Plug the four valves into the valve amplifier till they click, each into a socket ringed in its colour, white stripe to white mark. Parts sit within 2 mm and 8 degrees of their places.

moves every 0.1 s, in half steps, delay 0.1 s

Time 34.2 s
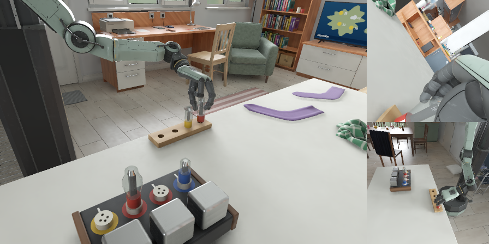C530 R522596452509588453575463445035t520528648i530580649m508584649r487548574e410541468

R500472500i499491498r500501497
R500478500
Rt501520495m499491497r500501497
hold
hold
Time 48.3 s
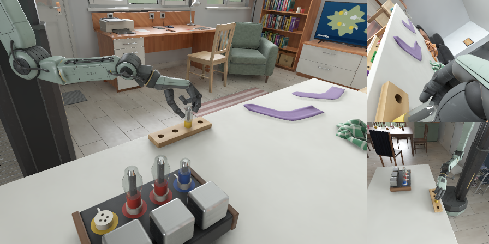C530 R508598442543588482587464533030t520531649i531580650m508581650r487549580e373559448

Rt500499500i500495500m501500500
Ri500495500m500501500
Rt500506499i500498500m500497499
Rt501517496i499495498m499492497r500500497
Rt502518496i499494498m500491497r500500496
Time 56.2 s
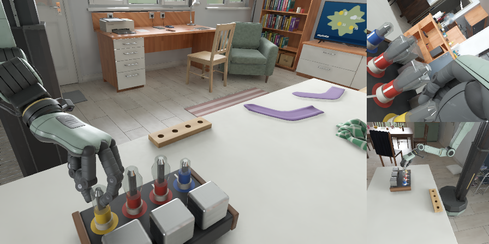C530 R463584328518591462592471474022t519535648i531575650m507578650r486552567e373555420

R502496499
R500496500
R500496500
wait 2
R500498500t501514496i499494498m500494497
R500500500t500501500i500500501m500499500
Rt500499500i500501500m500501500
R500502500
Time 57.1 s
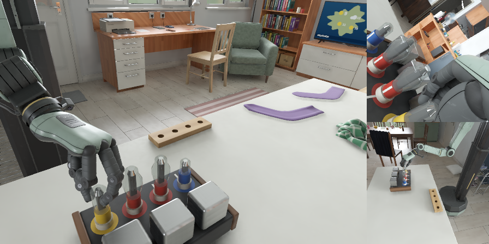C530 R463584328517591462592471474024t519533649i531575650m507578650r486552567e373555420

Rt500500499i500501499m500501499
Ri500501500m500501500
Rt500496500i500506500m500505500r500500501
Rt500492500i500510500m500509500r500498505
Rm501507500r500496508
Rt500496500r500497508
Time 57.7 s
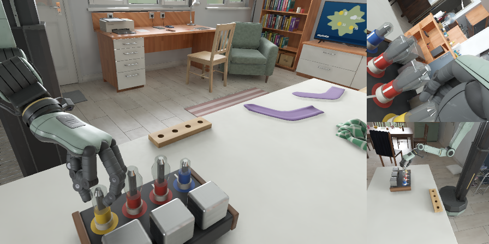C530 R463584328517591462592471474036t519528648i531582650m507584650r487552569e373555420

Rt501500500i499502500r500499506
R500492500r500500504
R500482500r500500503
R499466503
R495450507
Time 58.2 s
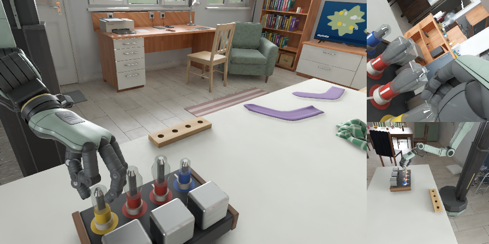C530 R463582328517591462592471474043t520525648i530587650m508587650r487548579e373555420

R485432522500496500500
R473420538500492500500
R462420552500490500500
R458426561501488502500
R456434565501486502500
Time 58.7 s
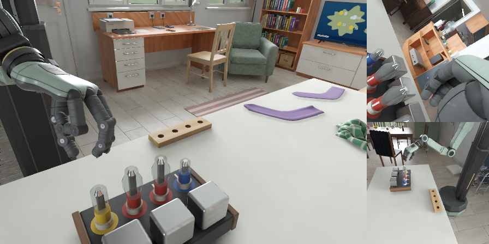C530 R457562338520590463593471480043t520525648i530587650m508587650r487549579e371556422

R455440563503486501500
R460452556503490501500
R468464547501494502500
R479476532
R487486518503498501500
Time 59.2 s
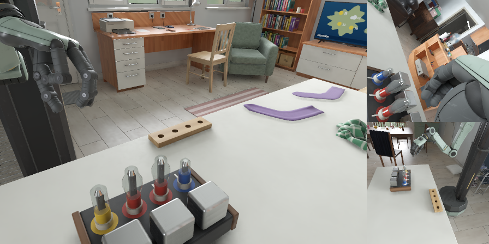C530 R446548353523590464595471488043t520525648i530587650m508587650r487549579e366558427

R495494507
hold
hold
hold
hold
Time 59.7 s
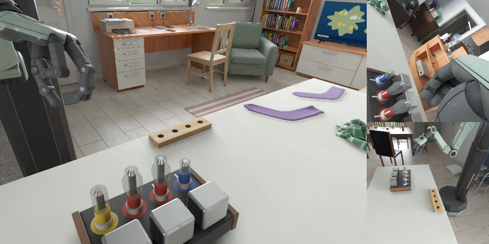C530 R445547354523591465595471489043t520525648i530587650m508587650r487549579e366558427

hold
hold
hold
hold
hold
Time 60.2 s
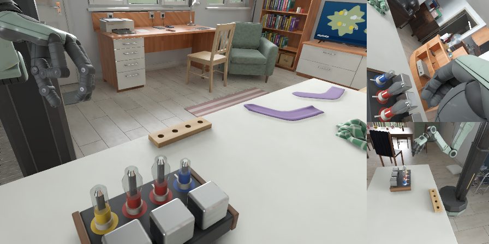C530 R445547354523591466595471488043t520525648i530587650m508587650r487549579e366558427

hold
hold
hold
hold
hold
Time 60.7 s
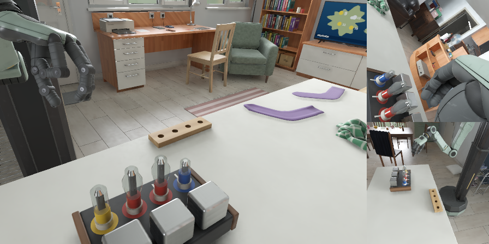C530 R445547355523591465595471488043t520525648i530587650m508587650r487549579e366558427

done
